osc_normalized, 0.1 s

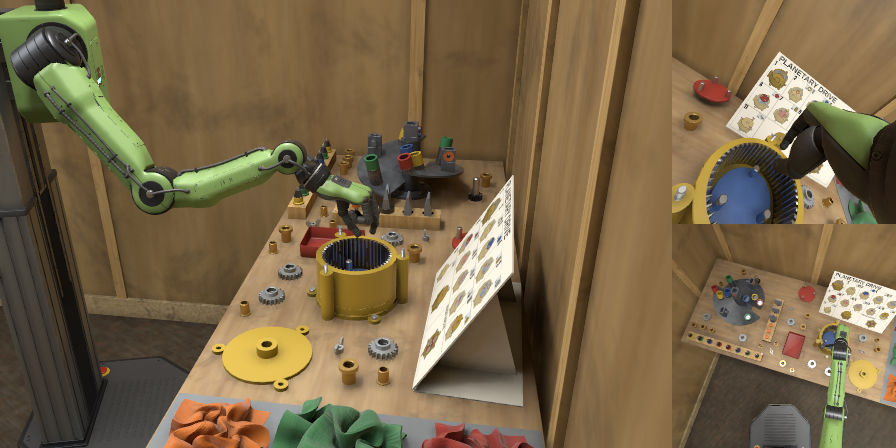R 695 -332 170, 25 -9 -96, 90 -33 27, 7, tips 15 31 124, 16 63 125, 6 44 74, -10 40 65. Base. Camera 510 -1551 782, 9 90 -44, 99 -11 -2

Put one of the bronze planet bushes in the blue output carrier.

[-0.044, -0.014, -0.007, -0.014, 0.014, 0.000, 0.66, 0.000, 0.000, 0.000, 0.000, 0.006, 0.000, 0.000, 0.000, 0.000, 0.000, 0.000, 0.000, 0.000, 0.000, 0.000]
